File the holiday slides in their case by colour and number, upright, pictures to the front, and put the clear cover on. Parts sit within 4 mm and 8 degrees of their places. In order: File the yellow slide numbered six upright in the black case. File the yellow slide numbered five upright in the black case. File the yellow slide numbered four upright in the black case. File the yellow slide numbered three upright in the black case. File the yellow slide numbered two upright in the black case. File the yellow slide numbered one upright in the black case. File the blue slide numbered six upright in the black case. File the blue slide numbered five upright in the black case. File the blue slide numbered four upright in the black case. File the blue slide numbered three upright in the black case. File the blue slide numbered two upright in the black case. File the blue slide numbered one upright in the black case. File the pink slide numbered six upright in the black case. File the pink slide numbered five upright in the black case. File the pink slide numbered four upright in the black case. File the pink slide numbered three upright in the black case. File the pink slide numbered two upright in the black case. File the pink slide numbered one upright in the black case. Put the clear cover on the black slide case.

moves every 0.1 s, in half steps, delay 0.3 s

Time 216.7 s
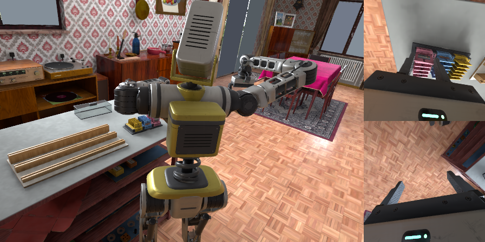C526 R588601542500600500402500482110e632543485 L478651570491599492426487434047e445592513

L498510498507500491500
L498510498505500491500
L498510498505500493500
L500508498505500495500
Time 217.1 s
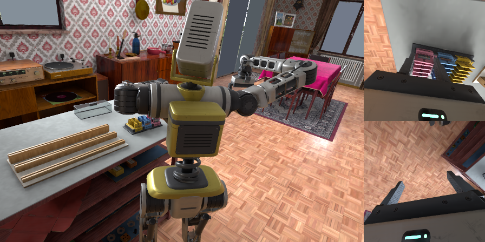C526 R588601542500600500402500482110e632543485 L478653570493600495425492434047e441594512

hold
hold
L500504500500500500500
hold
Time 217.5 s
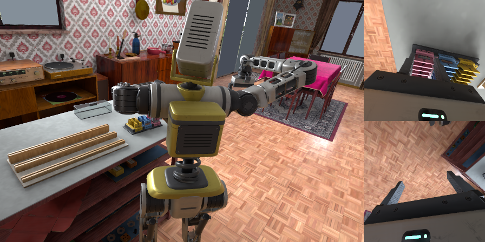C526 R588601542500600500402500482110e632543485 L477655569500600500425499434047e437596510

hold
L500500500
hold
hold
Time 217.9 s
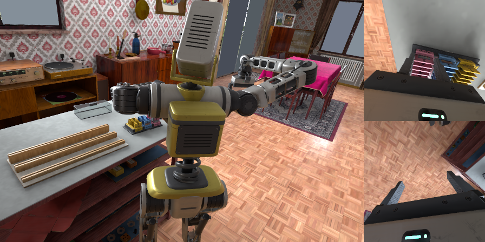C526 R588601542500600500402500482110e632543485 L477655569500600500425500434047e437596510

hold
L500500500500500500510
L500500500500500500506
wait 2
L500496500
L500486500
